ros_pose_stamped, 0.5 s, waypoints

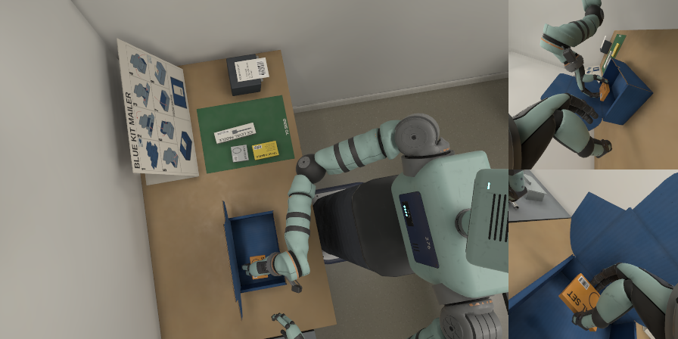R 509 50 104, 0 0 -100, 100 0 0, 45, tips 14 8 105, 18 66 105, 3 66 105. L 475 225 143, 47 -16 -87, -23 93 -29, 40, tips 13 -13 105, 18 -65 105, 3 -66 105. Base. Camera 516 -93 1209, -5 -15 -99, -98 18 2
right_pose: {position: {x: 0.5092, y: 0.0503, z: 0.1040}, orientation: {x: 0.708, y: 0.706, z: 0.001, w: 0.001}}
right_gripper: {position: 0.0454}
right_thumb: {thumb_x: 0.0139, thumb_y: 0.0082, thumb_z: 0.1045}
right_index: {index_x: 0.0180, index_y: 0.0664, index_z: 0.1052}
right_middle: {middle_x: 0.0031, middle_y: 0.0661, middle_z: 0.1053}
left_pose: {position: {x: 0.4745, y: 0.2248, z: 0.1432}, orientation: {x: -0.146, y: 0.956, z: -0.119, w: 0.227}}
left_gripper: {position: 0.0403}
left_thumb: {thumb_x: 0.0128, thumb_y: -0.0127, thumb_z: 0.1045}
left_index: {index_x: 0.0176, index_y: -0.0652, index_z: 0.1054}
left_middle: {middle_x: 0.0031, middle_y: -0.0660, middle_z: 0.1052}
base: {forward: 0.0000, left: 0.0000, turn_left: 0.000}

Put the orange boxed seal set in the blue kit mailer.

right_pose: {position: {x: 0.5086, y: 0.0493, z: 0.0219}, orientation: {x: 0.708, y: 0.706, z: 0.001, w: 0.001}}
right_gripper: {position: 0.0305}
right_thumb: {thumb_x: 0.0129, thumb_y: 0.0202, thumb_z: 0.1035}
right_index: {index_x: 0.0178, index_y: 0.0588, index_z: 0.1043}
right_middle: {middle_x: 0.0032, middle_y: 0.0609, middle_z: 0.1043}
left_pose: {position: {x: 0.4745, y: 0.2250, z: 0.1432}, orientation: {x: -0.146, y: 0.956, z: -0.118, w: 0.227}}
left_gripper: {position: 0.0399}
left_thumb: {thumb_x: 0.0128, thumb_y: -0.0129, thumb_z: 0.1045}
left_index: {index_x: 0.0175, index_y: -0.0649, index_z: 0.1054}
left_middle: {middle_x: 0.0032, middle_y: -0.0654, middle_z: 0.1051}
base: {forward: 0.0000, left: -0.0001, turn_left: 0.000}
